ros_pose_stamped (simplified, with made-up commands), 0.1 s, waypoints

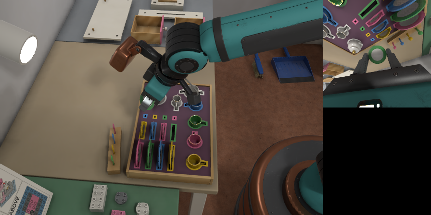R 660 -17 134, 39 -14 -91, 34 94 0, 51. Camera 560 505 731, 8 -64 -77, -99 -12 0
pose: {position: {x: 0.6605, y: -0.0166, z: 0.1337}, orientation: {x: 0.167, y: 0.962, z: -0.036, w: 0.211}}
gripper: {position: 0.0508}

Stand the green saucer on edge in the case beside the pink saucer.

pose: {position: {x: 0.6100, y: 0.0058, z: 0.1068}, orientation: {x: 0.034, y: 0.946, z: -0.009, w: 0.322}}
gripper: {position: 0.0449}
